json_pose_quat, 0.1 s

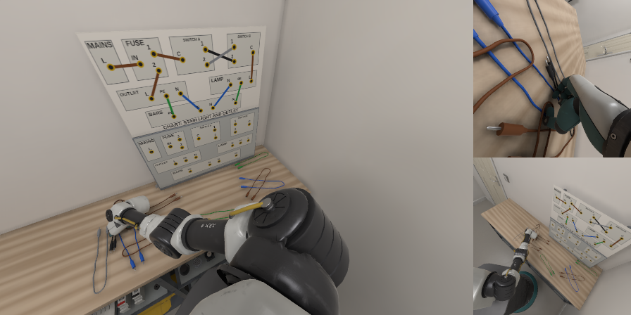R 650 -88 -1, 44 -16 -88, 34 94 0, 11, tips 17 29 106, 17 65 107, 6 44 72, -10 40 64, -21 39 59. Base. Head -60 43. Camera 34 -74 750, 37 -63 -68, -86 -51 0
{"arm": {"position": [0.650, -0.088, -0.001], "rotation": [0.236, 0.169, 0.956, -0.044], "gripper": 0.011, "thumb": [0.017, 0.029, 0.106], "index": [0.017, 0.065, 0.107], "middle": [0.006, 0.044, 0.072], "ring": [-0.010, 0.040, 0.064], "little": [-0.021, 0.039, 0.059]}, "base": [0.000, 0.000, 0.000], "head": [-1.039, 0.744]}

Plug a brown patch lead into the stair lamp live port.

{"arm": {"position": [0.651, -0.088, -0.001], "gripper": 0.014, "thumb": [0.017, 0.028, 0.106], "index": [0.018, 0.069, 0.107], "middle": [0.006, 0.044, 0.074], "ring": [-0.010, 0.040, 0.065]}}
